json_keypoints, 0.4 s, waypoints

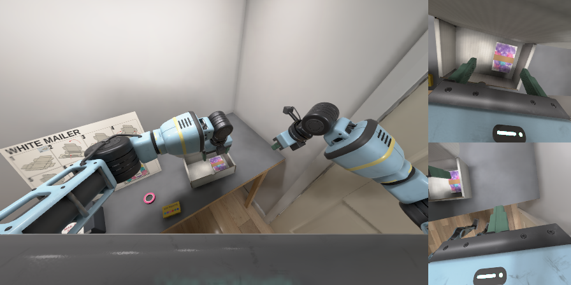R 504 -248 184, 33 20 -92, 50 -86 0, 0. L 526 -6 105, 17 6 -98, 39 -92 1, 96. Base. Head 0 47. Camera 124 0 618, 68 0 -73, 0 -100 0
{"right": {"points": [464.7, -271.3, 295.4, 499.1, -239.1, 184.5, 509.1, -256.4, 184.4]}, "left": {"points": [505.8, -14.0, 222.8, 548.7, -60.0, 105.2, 503.9, 47.1, 104.3]}, "base": [0.0, 0.0, 0.000], "head": [-0.001, 0.821]}

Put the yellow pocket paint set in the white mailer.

{"right": {"points": [464.7, -270.9, 295.4, 498.9, -238.7, 184.6, 509.1, -256.2, 184.5]}, "left": {"points": [377.8, 83.8, 229.7, 427.6, 40.2, 114.0, 386.8, 148.9, 113.7]}, "base": [0.0, -0.1, 0.000]}
